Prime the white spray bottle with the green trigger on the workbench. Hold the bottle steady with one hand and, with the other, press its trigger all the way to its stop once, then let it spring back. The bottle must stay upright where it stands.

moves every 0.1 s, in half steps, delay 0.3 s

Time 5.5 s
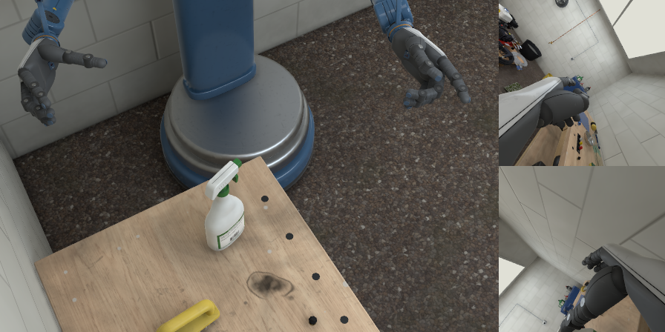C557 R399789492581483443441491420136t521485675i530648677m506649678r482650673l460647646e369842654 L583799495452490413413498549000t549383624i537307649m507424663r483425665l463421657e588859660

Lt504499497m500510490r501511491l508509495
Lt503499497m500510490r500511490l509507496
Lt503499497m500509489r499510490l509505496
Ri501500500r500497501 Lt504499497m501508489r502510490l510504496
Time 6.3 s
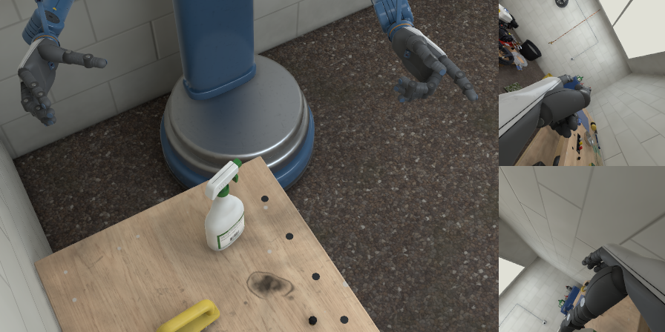C557 R399789492581483443441491420136t521485675i530648677m506649678r482647673l460647646e369842654 L583798495452490413413498549000t561380618i538297638m508450637r486456641l467441650e588859661

Rr502485453l504468438 Lm500502492r501502493l505503497
Rl501496464 Lt493500502m500500494r500501494l505502497
Rl501500492 Lm500499495r500500495l505502497
R501498501t500502501i501495501m500498500r500501494l501501496 Lm500499495r500500495l505502497
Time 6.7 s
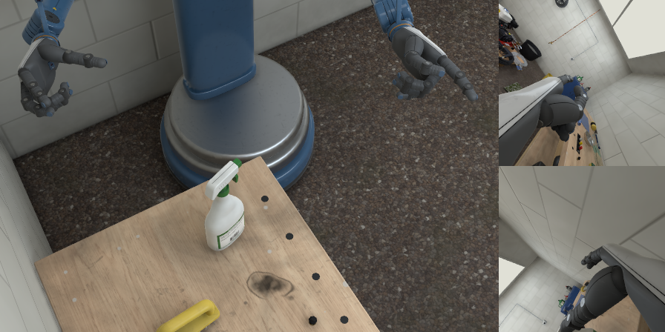C557 R399789492581483443441491420136t521484675i533648677m509649678r485557608l470554607e369842654 L583798495452490413413498549000t553382621i538297638m508457623r488464628l468446646e588859660

R507502498t500505501i501492501m500494500 L496502502498502496500m500499495r500499495l505502497
R515506495500500503500t500508502i500490501m500491500 L487508499497506489500m500499495r500499495l504500498
R528514487t500510501i500490500m500490500 L476518494496510478500m500498496r500499495l504499498
R536520481500500506500t500511501i500490500m500490500 L467526492497514470500m500498496r500499495l504499498
